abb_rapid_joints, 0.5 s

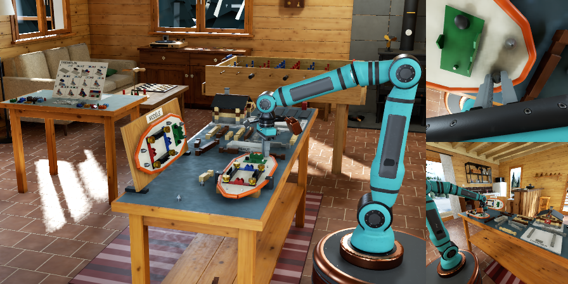R joints 24 -10 121 0 69 147, 491 -187 53, 0 0 -100, 16 -99 0, 15. Base. Camera 965 1904 735, -11 -95 -28, -99 12 0
MoveAbsJ [23.5,-10.2,121.3,0.1,68.6,147.3], vmax, fine, tool0;
g_MoveTo 14.8;
Set_base [0.0,0.0,0.0];

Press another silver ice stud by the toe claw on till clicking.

MoveAbsJ [23.5,-10.4,120.8,0.1,69.3,147.3], vmax, fine, tool0;
g_MoveTo 29.8;
Set_base [0.0,-0.1,0.0];
